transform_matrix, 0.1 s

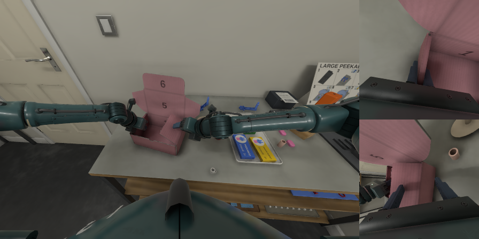R 466 -19 92, 55 48 -68, 6 -84 -54, 80. L 539 189 28, 47 -16 -87, -30 -95 1, 9. Base. Head 0 43. Camera 111 0 484, 73 0 -68, 0 -100 0
right matrix: 0.830 0.055 0.555 0.466 -0.264 -0.837 0.479 -0.019 0.491 -0.544 -0.681 0.092; gripper: 0.080
left matrix: 0.827 -0.302 0.474 0.539 -0.259 -0.953 -0.157 0.189 0.499 0.007 -0.866 0.028; gripper: 0.009
base: 0.000 0.000 0.000
head: -0.001 0.751

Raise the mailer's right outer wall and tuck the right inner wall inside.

right matrix: 0.831 0.045 0.555 0.472 -0.259 -0.852 0.455 -0.003 0.493 -0.522 -0.696 0.087; gripper: 0.077
left matrix: 0.833 -0.289 0.471 0.539 -0.246 -0.957 -0.154 0.189 0.495 0.012 -0.869 0.025; gripper: 0.000
head: 0.002 0.751
